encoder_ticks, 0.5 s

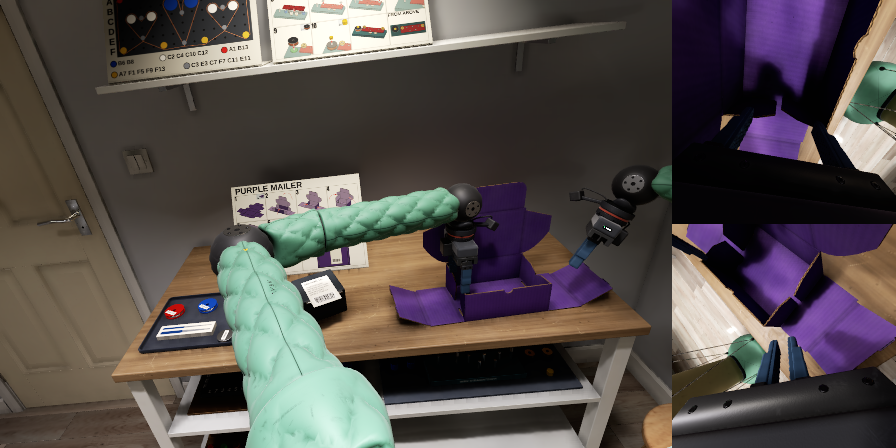R joints 99 54 -104 103 116 -63 -18, 769 -211 126, -5 47 -88, 85 -44 -29, 13. L joints 89 33 -92 101 89 -87 -16, 775 59 90, -1 0 -100, -99 -11 1, 82. Torso joints 632. Base. Camera -25 245 675, 88 12 -45, 8 -99 -11
3169,2659,864,3225,3367,1326,1849,13,3057,2425,999,3194,3055,1055,1865,82,632,0,0,2048

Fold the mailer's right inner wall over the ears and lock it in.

3146,2726,861,3148,3451,1349,2047,13,3051,2425,996,3195,3046,1064,1870,82,634,0,0,2048
